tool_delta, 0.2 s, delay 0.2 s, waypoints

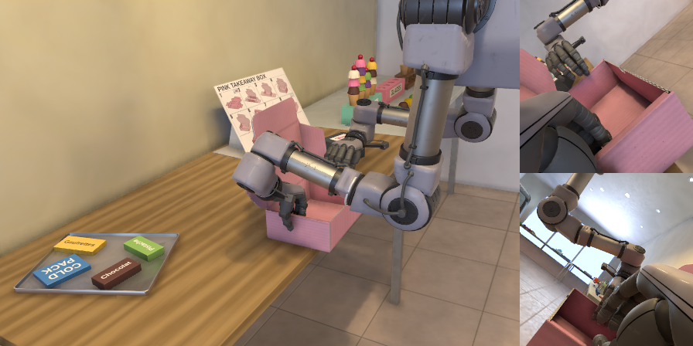R 201 514 1218, -33 74 -58, -36 -67 -65, 16, tips 17 40 120, 23 71 126, 5 71 125, -13 72 122, -33 72 109. L 50 548 1037, 7 98 16, -59 17 -79, 19, tips 15 -30 124, 22 -64 125, 5 -64 125, -12 -65 122, -32 -66 109. Base. Camera 1387, -2 37 93, 100 6 0

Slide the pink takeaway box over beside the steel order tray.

R501528499501501500549t496450502i500500500m500500500r500500500l500501501 L501500500501500500496t500502501i499507500m500508500r501511500l502509500 B500500500
